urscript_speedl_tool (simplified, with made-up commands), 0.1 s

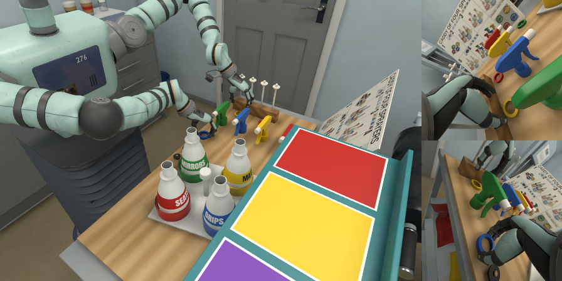R -34 582 709, 0 100 0, 100 0 -4, 33, tips 13 16 104, 20 62 105, 5 62 106. L 106 533 839, 4 100 8, -91 0 42, 48, tips 12 -9 104, 20 -70 106, 5 -70 105. Base. Camera 607, -1 66 76, 100 2 0

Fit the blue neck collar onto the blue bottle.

right: speedl(in_tool([-0.007, 0.002, -0.049, 0.00, 0.00, 0.00]), a=5)
right: rq_move(196)
right: set_thumb([0.000, 0.000, 0.000])
right: set_index([0.000, 0.000, 0.000])
right: set_middle([0.000, 0.000, 0.000])
left: speedl(in_tool([0.000, 0.000, 0.000, 0.00, 0.00, 0.00]), a=5)
left: rq_move(102)
left: set_thumb([0.000, 0.000, 0.000])
left: set_index([0.000, 0.000, 0.000])
left: set_middle([0.000, 0.000, 0.000])
set_base([0.000, 0.000, 0.00])
